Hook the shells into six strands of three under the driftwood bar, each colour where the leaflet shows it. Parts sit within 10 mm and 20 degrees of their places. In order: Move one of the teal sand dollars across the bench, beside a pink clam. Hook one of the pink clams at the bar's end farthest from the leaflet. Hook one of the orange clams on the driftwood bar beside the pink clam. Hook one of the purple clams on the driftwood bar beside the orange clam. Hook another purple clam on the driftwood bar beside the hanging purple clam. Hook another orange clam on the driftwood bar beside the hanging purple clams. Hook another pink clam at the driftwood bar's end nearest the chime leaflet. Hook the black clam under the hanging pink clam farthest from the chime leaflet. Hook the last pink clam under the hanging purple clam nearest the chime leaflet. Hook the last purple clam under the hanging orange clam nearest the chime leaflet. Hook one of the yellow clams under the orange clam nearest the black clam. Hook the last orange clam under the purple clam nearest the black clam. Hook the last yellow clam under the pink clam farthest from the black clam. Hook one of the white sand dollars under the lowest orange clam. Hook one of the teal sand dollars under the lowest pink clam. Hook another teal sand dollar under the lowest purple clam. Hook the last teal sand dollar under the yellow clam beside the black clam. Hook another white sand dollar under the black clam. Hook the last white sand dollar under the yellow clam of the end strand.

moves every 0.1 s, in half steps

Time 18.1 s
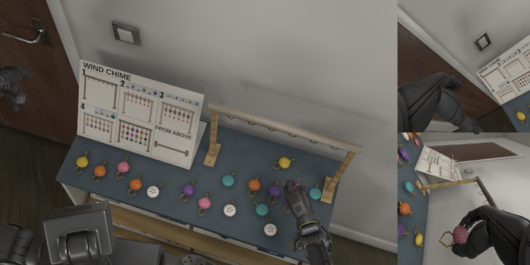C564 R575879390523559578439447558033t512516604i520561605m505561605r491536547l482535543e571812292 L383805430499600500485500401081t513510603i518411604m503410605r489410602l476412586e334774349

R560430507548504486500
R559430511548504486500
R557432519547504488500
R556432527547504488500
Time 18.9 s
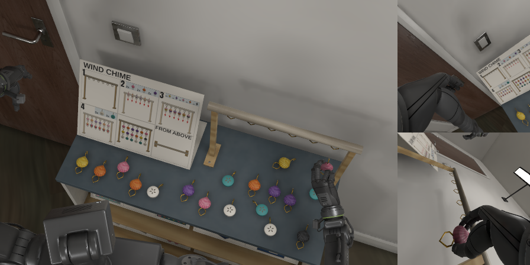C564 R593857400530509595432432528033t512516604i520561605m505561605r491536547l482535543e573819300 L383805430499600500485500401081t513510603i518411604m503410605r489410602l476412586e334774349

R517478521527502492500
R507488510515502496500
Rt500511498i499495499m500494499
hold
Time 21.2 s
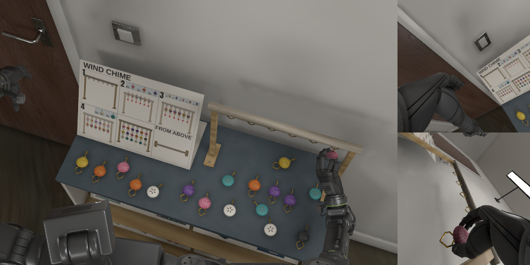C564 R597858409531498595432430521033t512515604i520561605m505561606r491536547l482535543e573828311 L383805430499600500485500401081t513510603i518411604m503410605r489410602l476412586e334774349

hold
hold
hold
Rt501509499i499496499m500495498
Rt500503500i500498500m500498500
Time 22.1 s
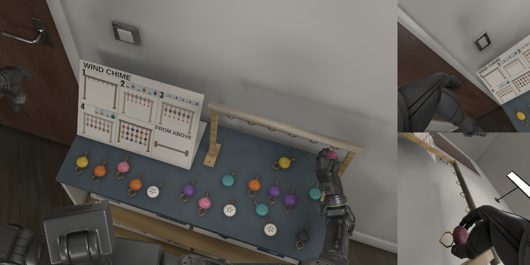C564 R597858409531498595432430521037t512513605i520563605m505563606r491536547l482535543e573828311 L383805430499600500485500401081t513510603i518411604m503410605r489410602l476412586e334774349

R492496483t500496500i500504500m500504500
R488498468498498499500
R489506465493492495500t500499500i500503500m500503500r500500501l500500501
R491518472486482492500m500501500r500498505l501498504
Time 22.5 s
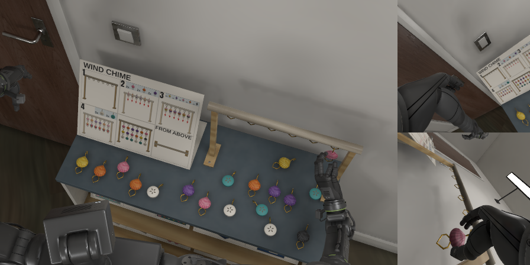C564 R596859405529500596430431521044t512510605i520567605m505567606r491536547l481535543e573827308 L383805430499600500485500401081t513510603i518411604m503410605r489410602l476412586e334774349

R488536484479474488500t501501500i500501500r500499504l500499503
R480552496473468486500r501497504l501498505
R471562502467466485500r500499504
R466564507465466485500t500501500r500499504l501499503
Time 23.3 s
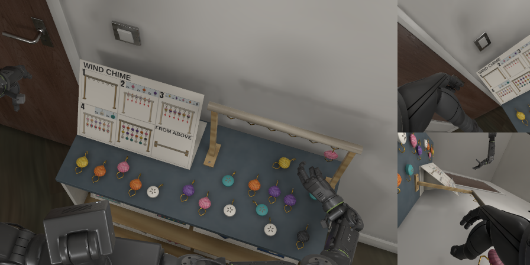C564 R585879406498535594415450517043t513511605i520567605m505567606r491533555l482533550e573830314 L383805430499600500485500401081t513510603i518411604m503410605r489410602l476412586e334774349

R450552515455478489500
R448550519454480491500
R445548520452482490500
R444546519451486492500
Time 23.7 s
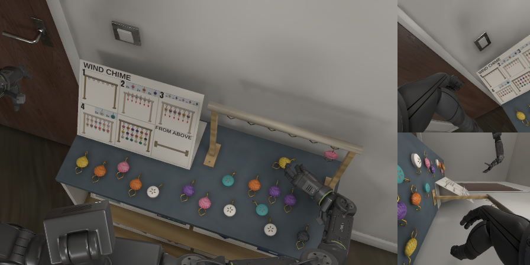C564 R576888409491558581410460519043t513511605i520567605m505567606r491533555l482533550e572830317 L383805430499600500485500401081t513510603i518411604m503410605r489410602l476412586e334774349

R442542518451488492500
R439540519451490492500e497490536
R437540518449492491500
R435540517449494491500
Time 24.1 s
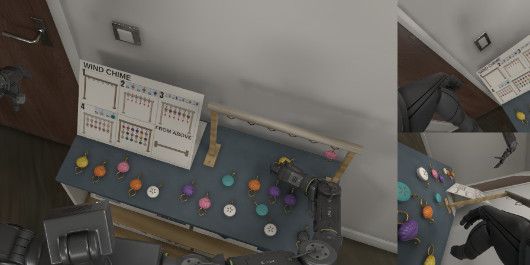C564 R566896412490579560407470524043t513511605i520567605m505567606r491533555l482533550e572829322 L383805430499600500485500401081t513510603i518411604m503410605r489410602l476412586e334774348

R434538517449496491500
R432538516449498493500
R433538512449500493500
R433538508449502493500
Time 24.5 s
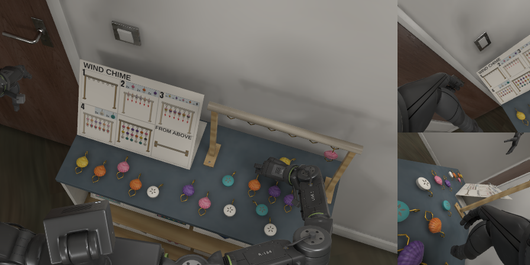C564 R555904413493593535406482529043t513511605i520567605m505567606r491533555l482533550e570828331 L383805430499600500485500401081t513510603i518411604m503410605r489410602l476412586e334774348

R439540499449502491500
R449542491451504492500
R468538484456504491500
R485528480461504494500
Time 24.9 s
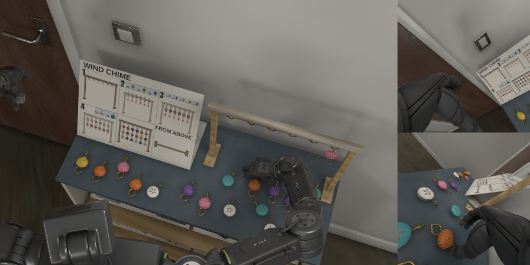C564 R547911411498600509406495534043t513511605i520567605m505567606r491533555l482533550e567827341 L383805430499600500485500401081t513510603i518411604m503410605r489410602l476412586e334774348

R496516485474504495500
hold
R501502494
hold
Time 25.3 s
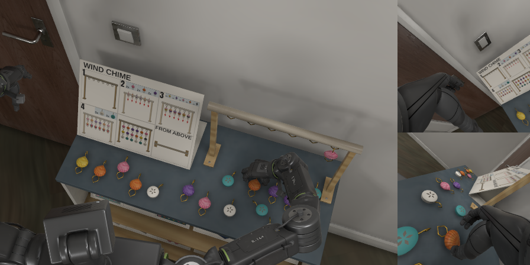C564 R547912410500600500407500536043t513511605i520567605m505567606r491533555l482533550e565826344 L383805430499600500485500401081t513510603i518411604m503410605r489410602l476412586e334774348

hold
hold
R498510499t500497500i500503500m500503500
R498524499
R499536497t500497500i500503500
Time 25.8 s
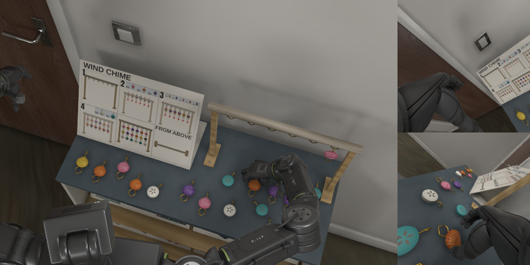C564 R547914410500600500407500536047t512510605i520569605m505569606r491533555l482533550e565827344 L383805430500600500485500401081t513510603i518411604m503410605r489410602l476412586e334774348

R499538497
R499528497
hold
hold
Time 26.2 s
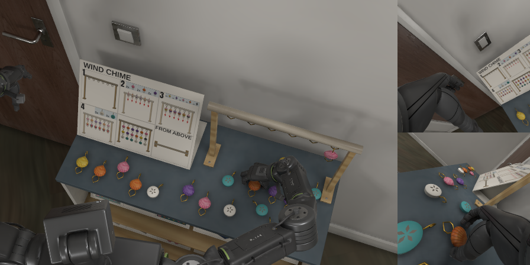C564 R547919410500600500407500536049t512509605i520570605m505570606r491533555l482533550e564830346 L383805430499600500485500401081t513510603i518411604m503410605r489410602l476412586e334774348

hold
R499500497500498500500
hold
hold
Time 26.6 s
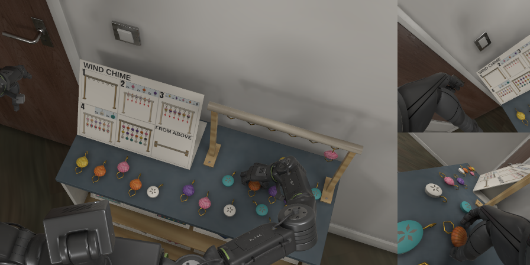C564 R547920410500600500406500535049t512508605i520570605m505570606r491533555l482533550e564831346 L383805430500600500485500401081t513510603i518411604m503410605r489410602l476412586e334774348

hold
R501504498t500506500i500495500m500494500
R503508499500502500500t500511500i500489500m500488500
Rt500512500i500488500m500487500
Rt500510500m500494500
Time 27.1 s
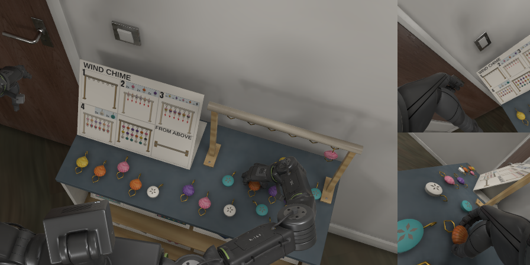C564 R547920410500600500407500536036t512514605i520563606m505563606r491533555l482533550e563831346 L383805430500600500485500401081t513510603i518411604m503410605r489410602l476412586e334774348

R501502498t500503499i500499499m500497498
Rt501510498i499497499m500495498r500501499l500500499
Rt502515496i499494498m500492497r500500497l501500498
R501498498t501516497i499493499
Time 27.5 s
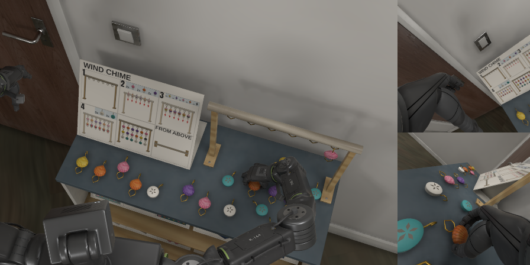C564 R548921410500600500407500536035t513515604i520563605m506563605r492534553l482533548e563832346 L383805430500600500485500401081t513510603i518411604m503410605r489410602l476412586e334774348

R499488497t501516497i499492499m499491498r500500498l501501498
R500474500503500499500r500500498l501500498
R501462507512498499500r500500498
R505456518521496496500r500500498l500500498
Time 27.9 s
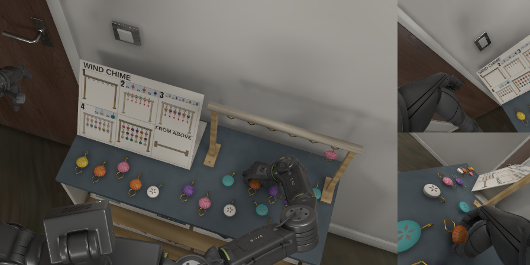C564 R548918410500600502407500536034t513515604i520562605m504562606r492533551l483533546e564830345 L383805430499600500485500401081t513510603i518411604m503410605r489410602l476412586e334774348

R513446525533494495500
R521440527540494494500r500500498l500500498e519478462
R533434523547494492500e522480455
R541434516548494491500
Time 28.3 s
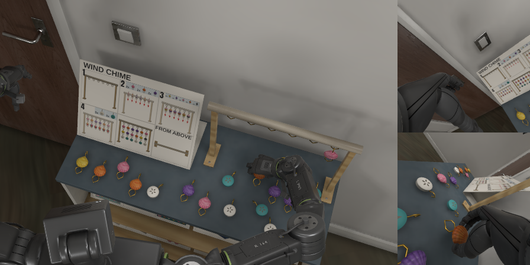C564 R552907416504597526405495531034t513515604i520562605m504562606r492533549l482533544e568826339 L383805430500600500485500401081t513510603i518411604m503410605r489410602l476412586e334774348

R548436510548494491500
R552438506548494491500r500501499l500501499
R555440500548494491500
R557440495549496489500
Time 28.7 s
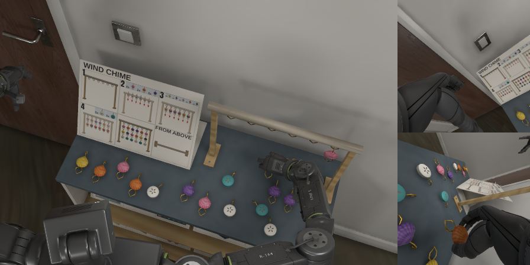C564 R560897418507586551404492526034t513515604i520562605m504562606r492534548l482534543e571825329 L383805430500600500485500401081t513510603i518411604m503410605r489410602l476412586e334774348

R559442491549496489500
R559442489547498488500t500516497m501492498r500501499l500501499
R557442486547498488500
R554440482548500486500
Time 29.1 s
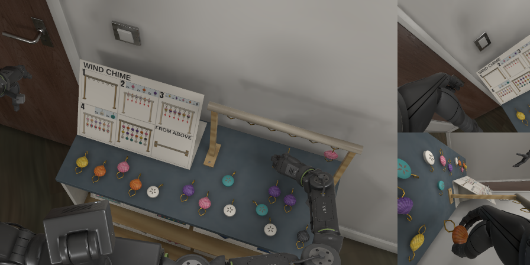C564 R569888417511571570403492523034t512515604i520562606m505562606r492535547l482535543e573825319 L383805430500600500485500401081t513510603i518411604m503410605r489410602l476412586e334774348

R544436480548500486500
R536432479548502484500t501516497r499501500
R521426477547502483500
R509424474547504483500
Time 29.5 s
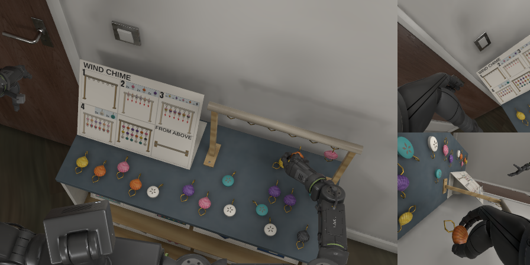C564 R576875414517546587403494522034t512515604i520562606m505562606r491536547l482535543e573823309 L383805430499600500485500401081t513510603i518411604m503410605r489410602l476412586e334774348

R502424470545506483500
R502424470545508483500
R509430469545510483500
R516436470545512483500
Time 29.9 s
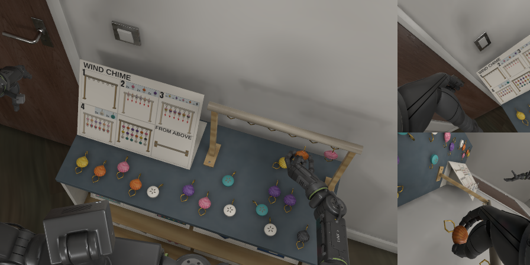C564 R577862410524520595403497525034t512515604i520562606m505562606r491536547l482535542e573819299 L383805430499600500485500401081t513510603i518411604m503410605r489410602l476412586e334774349

R518448475540514483500
R516460479533512484500
R510476487523510488500
hold
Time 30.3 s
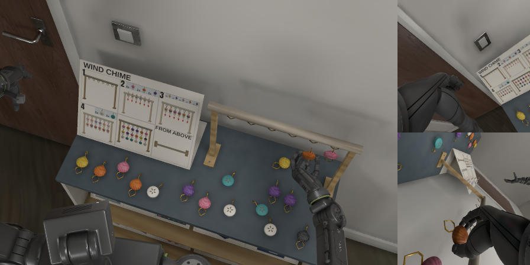C564 R580855407532501595405500532034t512515604i520562606m505562606r491536547l482535542e572818294 L383805430499600500485500401081t513510603i518411604m503410605r489410602l476412586e334774349

R500494496505502498500
hold
hold
R498498499
R499498506500498500500t502516497
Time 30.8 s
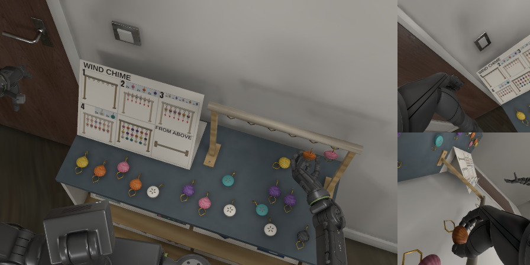C564 R580855406532500595405500532034t512515604i520562606m505562606r491536547l482535542e572819294 L383805430499600500485500401081t513510603i518411604m503410605r489410602l476412586e334774349

R505498519501496498500
R508498527
R508498527
R506500522
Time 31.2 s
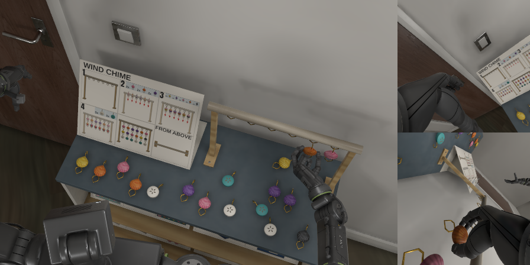C564 R581855410530500595405500530035t513515604i520562606m505562606r491536547l482535542e572819298 L383805430499600500485500401081t513510603i518411604m503410605r489410602l476412586e334774349

R504502515
R501506512
R503508508
R502510505
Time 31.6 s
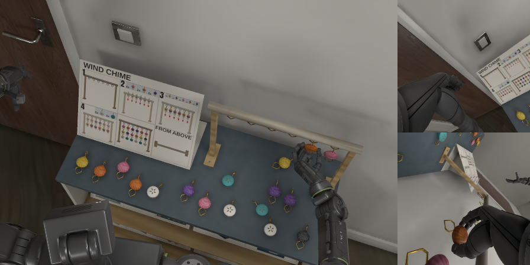C564 R582856413530499595405500530035t513515604i520562606m505562606r491536547l482535542e573820301 L383805430499600500485500401081t513510603i518411604m503410605r489410602l476412586e334774349

R500512504
R499510502
hold
hold
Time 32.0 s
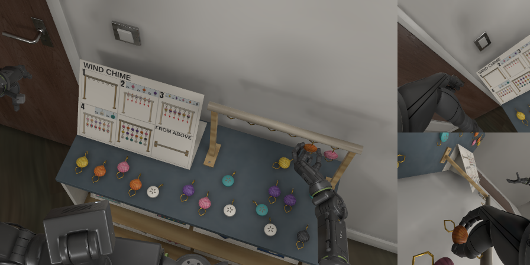C564 R583858414530500595405500530035t513515604i520562606m505562606r491536547l482535542e573821302 L383805430499600500485500401081t513510603i518411604m503410605r489410602l476412586e334774349

hold
hold
R499500497t501508499i499496499m500496499
Rt500499500i500499500m500499500
Ri500501500m500501500
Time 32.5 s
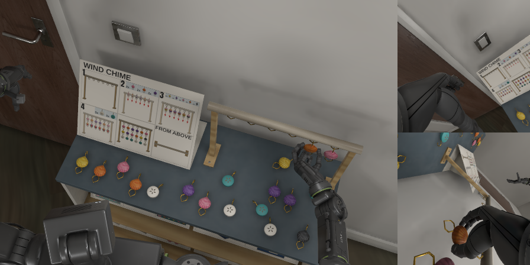C564 R583858414530500595405500530037t513513605i520563606m505563606r491536547l482535542e573821302 L383805430499600500485500401081t513510603i518411604m503410605r489410602l476412586e334774349

R498500499t500499500i500502500m500502500
Rt500499500i500503500m500503500
R497498497t500498500i500503500m500503500
R493496482t500497500i500503500m500503500
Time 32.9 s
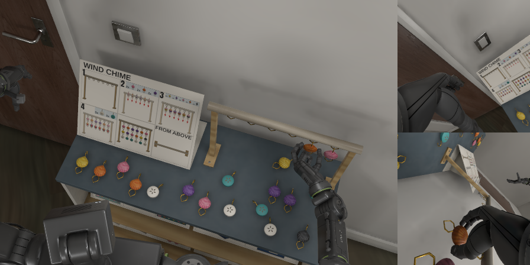C564 R582858414530500595405500530042t513512605i520566606m505566606r491536547l482535542e573821302 L383805430499600500485500401081t513510603i518411604m503410605r489410602l476412586e334774349

R487498466499498502500t500499500r500499503l501498502
R488510453492494503500l500499504
R491526452482488507500m500500499r501497504
R500548454470486509500r500499505l500500502
